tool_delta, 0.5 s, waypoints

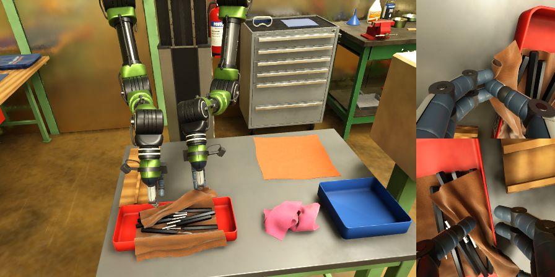R -179 641 677, 0 100 6, 0 -6 100, 22, tips 0 -21 145, 12 19 147, -12 19 147. L -51 648 736, 1 100 -3, 13 -3 -99, 0, tips 0 8 143, 12 0 145, -12 3 143. Base. Camera 1560, -2 54 84, 100 4 0

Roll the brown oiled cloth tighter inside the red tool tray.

R500460492496500500508t500496500i500505500m500505500 L500500500t500483491i500514492m500511494 B500500500
